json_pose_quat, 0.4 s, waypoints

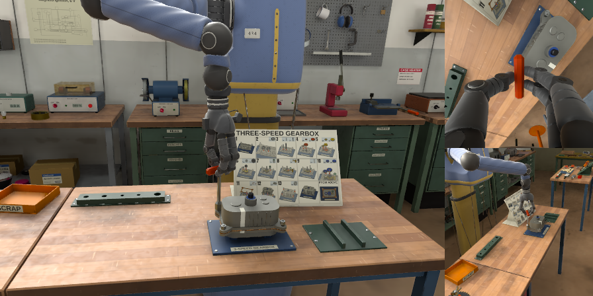R 748 -219 196, 4 4 -100, 85 52 5, 12, tips 0 -17 177, 15 16 177, -15 18 178. Base. Camera 1659 -272 552, -95 6 -31, 6 100 2
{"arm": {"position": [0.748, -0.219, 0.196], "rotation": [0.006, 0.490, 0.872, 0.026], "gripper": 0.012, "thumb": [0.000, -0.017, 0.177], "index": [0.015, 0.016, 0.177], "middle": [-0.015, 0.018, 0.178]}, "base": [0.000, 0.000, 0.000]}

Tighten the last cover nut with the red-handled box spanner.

{"arm": {"position": [0.748, -0.219, 0.210], "rotation": [0.005, 0.461, 0.887, 0.027], "gripper": 0.000, "thumb": [0.000, 0.008, 0.165], "index": [0.015, 0.000, 0.171], "middle": [-0.015, -0.005, 0.167]}}
